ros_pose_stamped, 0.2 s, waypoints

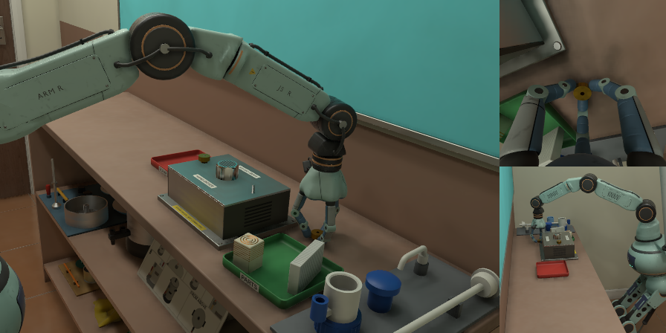R 599 -214 15, 1 0 -100, 64 -77 0, 24, tips 0 -20 147, 17 10 146, -18 10 146. Base. Camera -60 -831 502, 56 74 -36, 81 -58 6
pose: {position: {x: 0.5988, y: -0.2143, z: 0.0151}, orientation: {x: 0.941, y: 0.338, z: 0.003, w: 0.001}}
gripper: {position: 0.0241}
thumb: {thumb_x: 0.0000, thumb_y: -0.0203, thumb_z: 0.1468}
index: {index_x: 0.0167, index_y: 0.0099, index_z: 0.1463}
middle: {middle_x: -0.0178, middle_y: 0.0102, middle_z: 0.1462}
base: {forward: 0.0000, left: 0.0000, turn_left: 0.000}

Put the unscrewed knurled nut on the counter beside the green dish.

pose: {position: {x: 0.5988, y: -0.2143, z: 0.0149}, orientation: {x: 0.941, y: 0.338, z: 0.003, w: 0.001}}
gripper: {position: 0.0341}
thumb: {thumb_x: 0.0000, thumb_y: -0.0263, thumb_z: 0.1458}
index: {index_x: 0.0227, index_y: 0.0129, index_z: 0.1453}
middle: {middle_x: -0.0237, middle_y: 0.0132, middle_z: 0.1452}
base: {forward: -0.0002, left: 0.0002, turn_left: 0.000}
